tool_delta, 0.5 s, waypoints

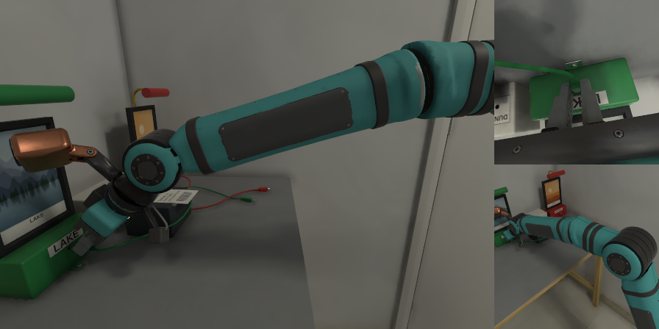R -294 257 387, -70 71 7, -10 0 -99, 12. Camera 308, -1 28 96, 100 2 0

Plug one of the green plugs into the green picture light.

R486500514500500500488
